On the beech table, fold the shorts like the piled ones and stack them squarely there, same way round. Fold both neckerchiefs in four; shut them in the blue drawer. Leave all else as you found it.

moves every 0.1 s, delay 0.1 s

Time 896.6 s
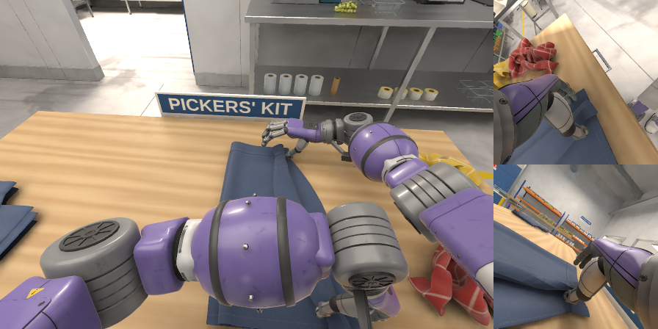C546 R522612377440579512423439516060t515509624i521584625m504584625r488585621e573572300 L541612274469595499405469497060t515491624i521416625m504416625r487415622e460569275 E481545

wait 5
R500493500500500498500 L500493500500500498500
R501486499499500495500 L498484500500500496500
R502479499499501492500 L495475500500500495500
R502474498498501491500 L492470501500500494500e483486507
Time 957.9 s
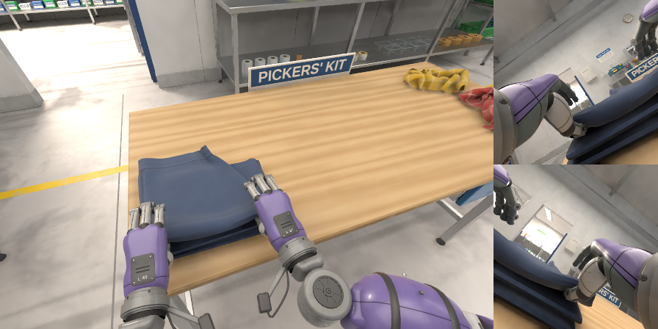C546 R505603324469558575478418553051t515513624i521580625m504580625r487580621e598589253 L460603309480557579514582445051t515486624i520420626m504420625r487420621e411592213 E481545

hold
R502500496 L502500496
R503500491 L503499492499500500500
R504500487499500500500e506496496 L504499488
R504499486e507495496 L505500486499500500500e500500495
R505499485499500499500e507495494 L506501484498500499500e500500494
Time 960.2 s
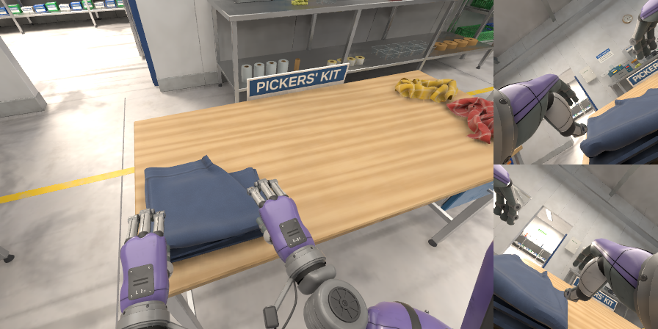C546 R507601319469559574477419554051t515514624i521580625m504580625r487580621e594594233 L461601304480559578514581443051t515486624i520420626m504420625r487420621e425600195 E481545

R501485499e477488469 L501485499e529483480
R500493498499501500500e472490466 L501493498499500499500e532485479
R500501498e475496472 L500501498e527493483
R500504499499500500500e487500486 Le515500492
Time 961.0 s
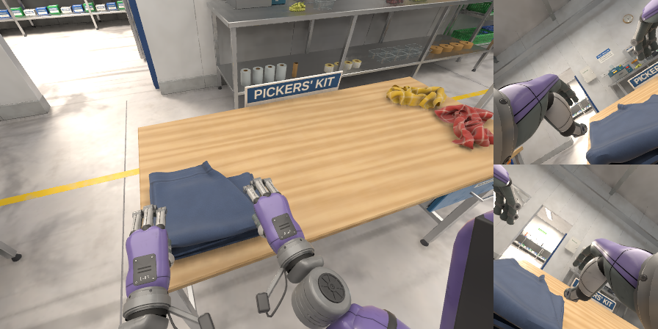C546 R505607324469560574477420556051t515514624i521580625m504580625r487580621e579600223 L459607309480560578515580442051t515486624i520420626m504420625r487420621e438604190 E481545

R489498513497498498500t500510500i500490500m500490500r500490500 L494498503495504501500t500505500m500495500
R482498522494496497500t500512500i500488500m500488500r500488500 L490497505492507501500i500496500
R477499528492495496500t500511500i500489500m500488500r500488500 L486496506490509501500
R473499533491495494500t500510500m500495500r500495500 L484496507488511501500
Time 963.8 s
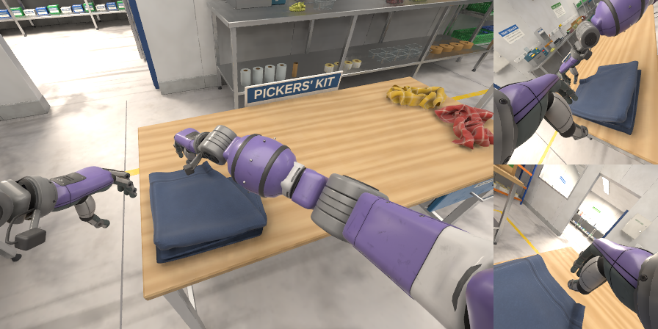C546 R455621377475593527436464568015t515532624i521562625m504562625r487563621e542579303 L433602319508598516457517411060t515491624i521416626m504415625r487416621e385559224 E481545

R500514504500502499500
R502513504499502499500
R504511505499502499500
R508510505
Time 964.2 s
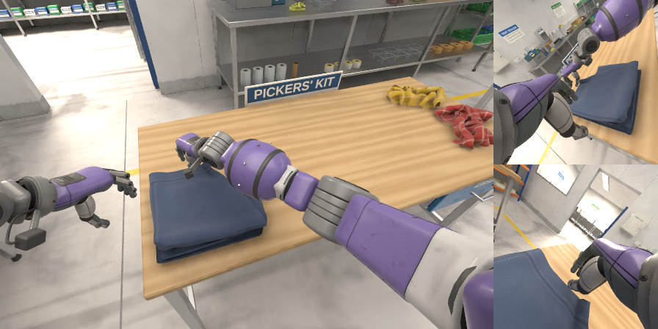C546 R455627379477594526438465570015t515532624i521562625m504562625r487563621e539580302 L433602319508598516457517411060t515491624i521416626m504415625r487416621e385559224 E481545

R514508506
R521506507
R523504508
R523503508
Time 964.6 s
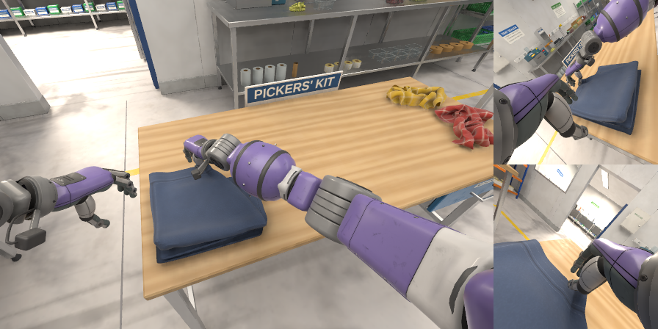C546 R461630381478594526439466571015t515532624i521562625m504562625r487563621e541580302 L433602319508598516457517412060t515491624i521416626m504415625r487416621e385559224 E481545

R522502508
R522501507e517494504
R522499506e518494504
R523497506
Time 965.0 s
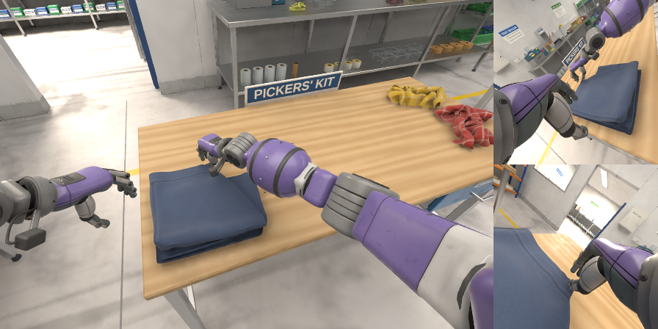C546 R470631385478594526439466571015t515532624i521562625m504562625r487563621e548578304 L433602319508598516457517411060t515491624i521416626m504415625r487416621e385559224 E481545

R522496503
R521492502
R520491500498498499500
R519489499498497498500
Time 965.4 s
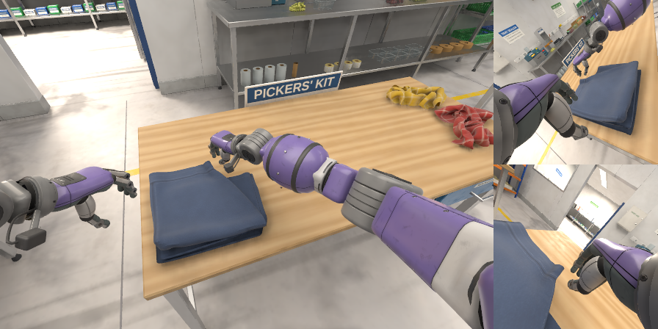C546 R480629386478594526439466571015t515532624i521562625m504562625r487563621e556577304 L433602319508598516457517412060t515491624i521416626m504416625r487416621e385559224 E481545

R518486497498496498500
R517485496498496498500
R517483495498496498500
R516484494498496499500
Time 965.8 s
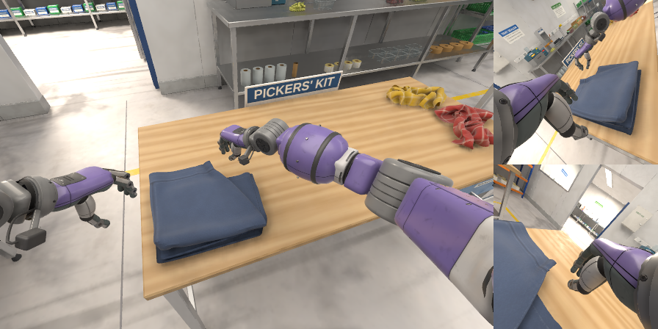C546 R488624385479595523434469569015t515532624i521562625m504562625r487563621e565572306 L433602319508598516457517412060t515491624i521416626m504415625r487416621e385559224 E481545

R517484493498496499500
R517484492498496498500
R517485492498496498500
R516488491498496498500
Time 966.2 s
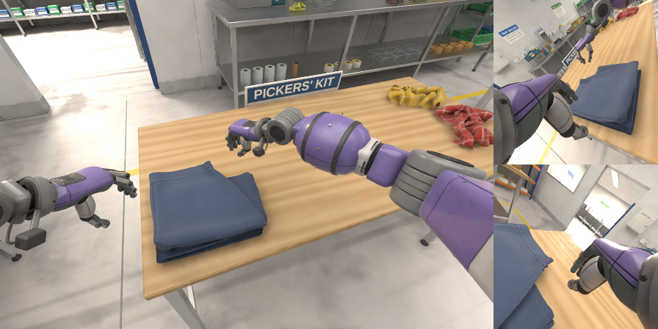C546 R495617382480596519430472566015t515532624i521562625m504562625r487563621e574568306 L433602319508598516457517412060t515491624i521416626m504415625r487416621e385559224 E481545

R515490490498495499500
R516490490499495499500
R517490490499496499500
R517491489499496499500
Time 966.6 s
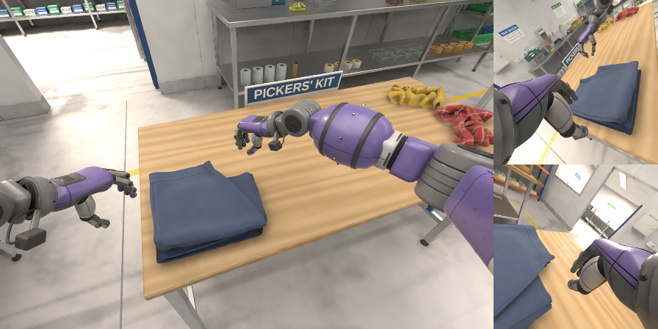C546 R501612378481597516425475561015t515532624i521562625m504562625r487563621e581564304 L433602319508598516457517412060t515491624i521416626m504415625r487416621e385559224 E481545

R517492488499496499500
R517492488499495499500
R517492488499495499500
R516492487499496499500e517488494
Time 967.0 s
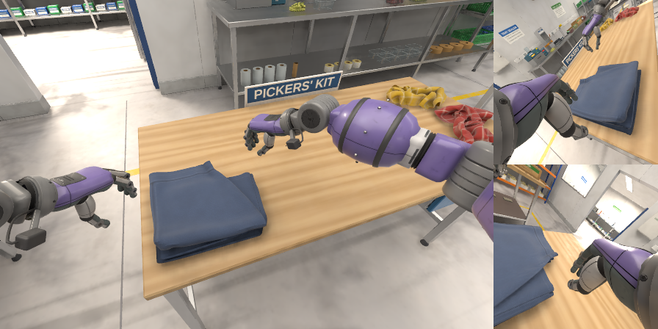C546 R509609373482597514421477557015t515532624i521562625m504562625r487563621e589561301 L433602319508598516457517412060t515491624i521416626m504415625r487416621e385559224 E481545

R517492486499496498500
R517492486498496498500
R516493486498495499500
R515495486499496499500
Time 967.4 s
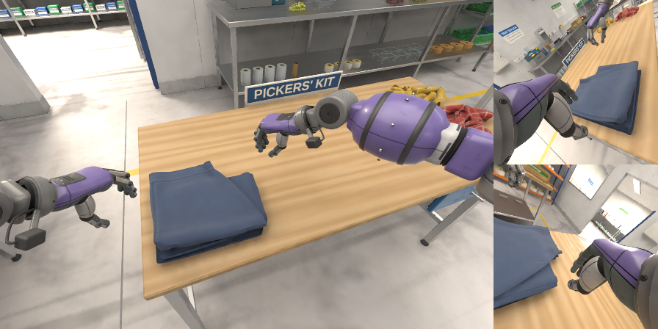C546 R516605367483598512417480552015t515532624i521562625m504562625r487563621e596556298 L433602319508598516457517412060t515491624i521416626m504415625r487416621e385559224 E481545

R514496487499497499500
R512497488499497499500
R511497489499497499500
R510497490499497500500
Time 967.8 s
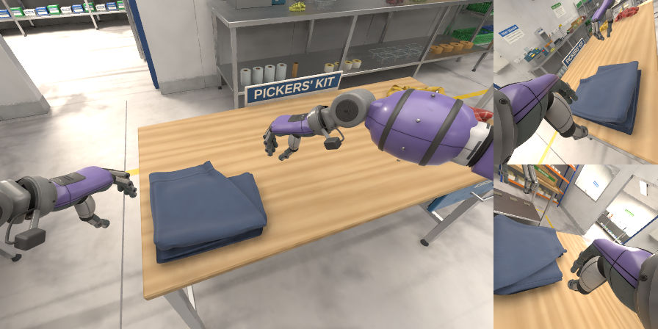C546 R522603362484598510414481548015t515532624i521562625m504562625r487563621e602553294 L433602319508598516457517412060t515491624i521416626m504415625r487416621e385559224 E481545

R509498491500498500500
R507499492500498499500
R505499493499498499500
R504499495
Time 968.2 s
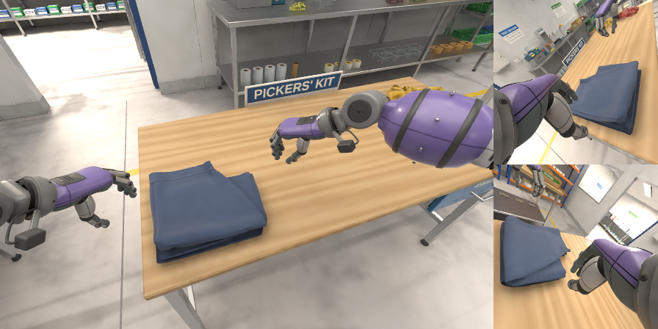C546 R526602358485598509412482545015t515532624i521562625m504562625r487563621e605551291 L433602319508598516457517412060t515491624i521416626m504415625r487416621e385559224 E481545

R503500497
hold
hold
hold
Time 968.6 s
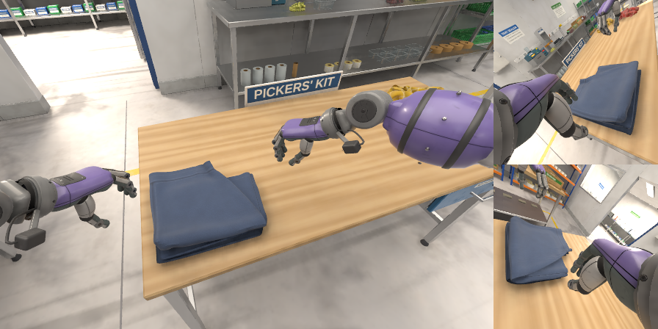C546 R527602356485599508412483544015t515532624i521562625m504562625r487563621e606550290 L433602319508598516457517411060t515491624i521416626m504415625r487416621e385559224 E481545

hold
B500499500
B500497500
B500495500
B501494500
B501493500
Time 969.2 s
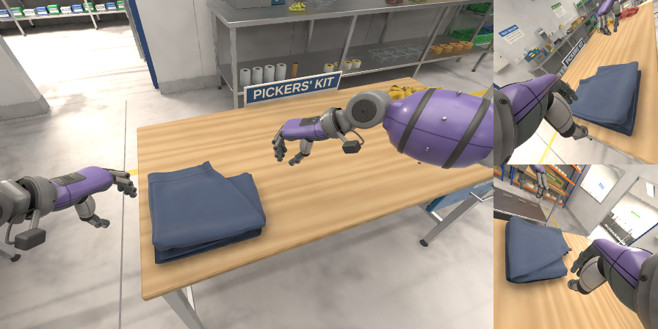C546 R527602356485599508412483544015t515532624i521562625m504562625r487563621e606550290 L433602319508598516457517412060t515491624i521416626m504415625r487416621e385559224 E481545

B501492500
B501490500
L501500500 B501489500
B501487500
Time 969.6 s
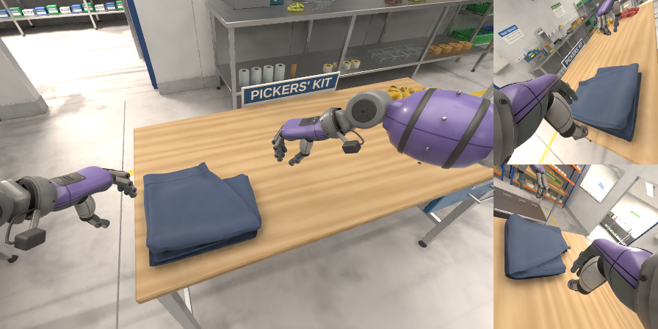C546 R527602356485599508412483544015t515532624i521562625m504562625r487563621e606550290 L433602319508598516457517412060t515491624i521416626m504415625r487416621e385559224 E481545

B501486500
B501485500
B501483500
B502482500
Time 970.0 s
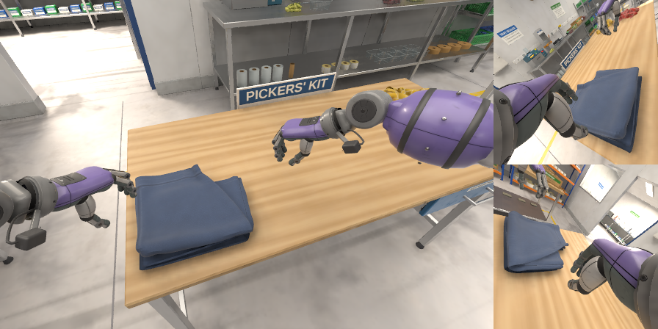C546 R527602356485599508412483544015t515532624i521562625m504562625r487563621e606550290 L433602319508598516457517412060t515491624i521416626m504415625r487416621e385559224 E481545

B502481500
B502480500
B502478500
B502477500
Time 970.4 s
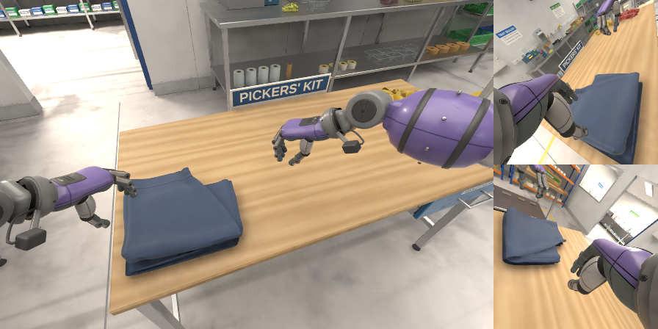C546 R527602356485599508412483544015t515532624i521562625m504562625r487563621e606550290 L434602319508598516457517412060t515491624i521416626m504415625r487416621e385559224 E481545

B502476500
B502474500
B502473500
B502472500
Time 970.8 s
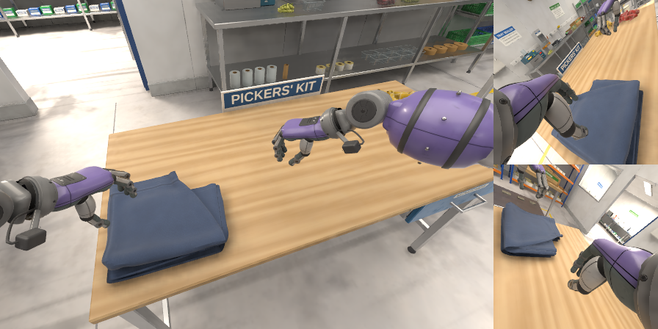C546 R527602356485599508412483544015t515532624i521562625m504562625r487563621e605550290 L434602319508598516457517412060t515491624i521416626m504415625r487416621e384559224 E481545

B502471500
B503470500
B503469500
B503469500
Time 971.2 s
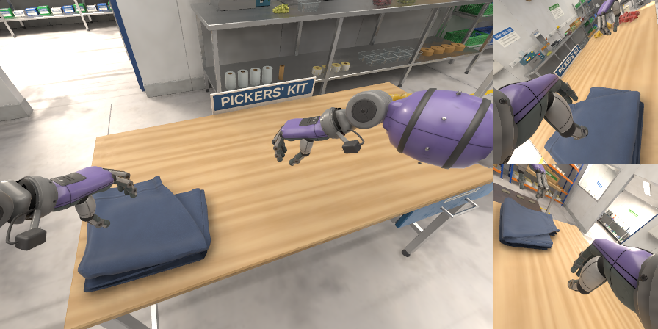C546 R527602356485599508412483544015t515532624i521562625m504562625r487563621e605550290 L433602319508598516457517412060t515491624i521416626m504415625r487416621e384559224 E481545

B503467500
B503466500
B503465500
B503465500
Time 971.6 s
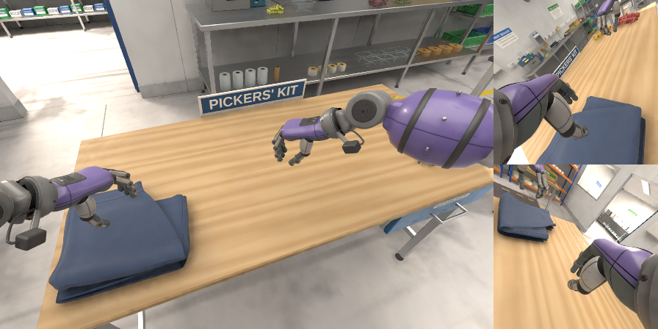C546 R527602356485599508412483544015t515532624i521562625m504562625r487563621e605550289 L433602319508598516457517412060t515491624i521416626m504415625r487416621e384559224 E481545

B503464500
B503463500
B503462500
B503462500
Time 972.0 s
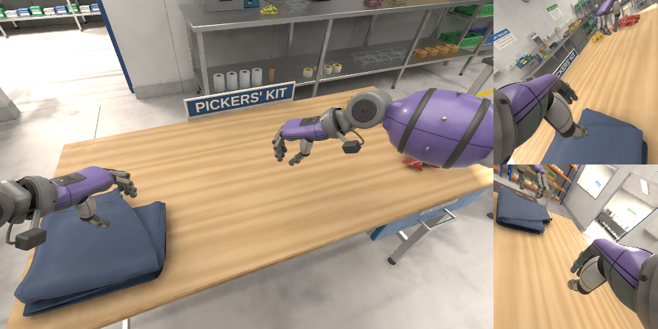C546 R527602356485599508412483544015t515532624i521562625m504562625r487563621e607550290 L434602319508598516457517412060t515491624i521416626m504416625r487416621e386559225 E481545

B503462500
B503461500
B504460500
B504460500
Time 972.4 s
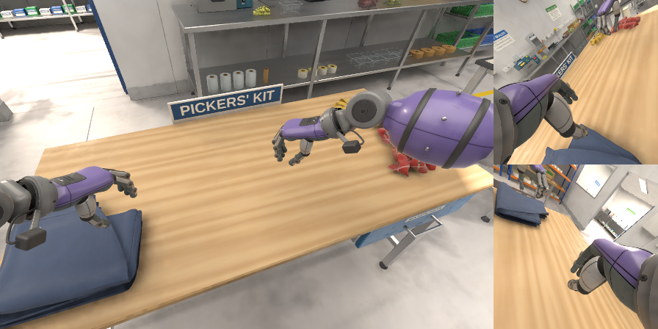C546 R527602356485599508412483544015t515532624i521562625m504562625r487563621e605550289 L434602319508598516457517412060t515491624i521416626m504415625r487416621e384559224 E481545

B504459500
B503459501
B503458501
B503458500
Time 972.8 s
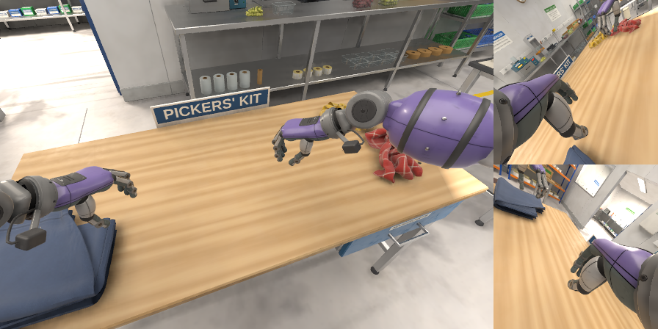C546 R527602356485599508412483544015t515532624i521562625m504562625r487563621e605550289 L434602319508598516457517412060t515491624i521416626m504415625r487416621e384559224 E481545

B504457499
B504457500
B504457500
B504457500
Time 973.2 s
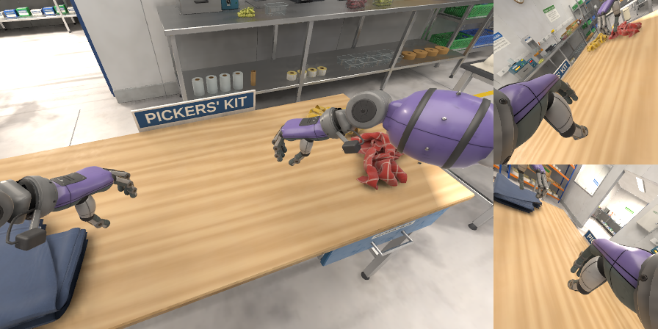C546 R527602356485599508412483544015t515532624i521562625m504562625r487563621e604550289 L433602319508598516457517411060t515491624i521416626m504415625r487416621e383559223 E481545

B504457500
B504457500
B503458500
B503457500
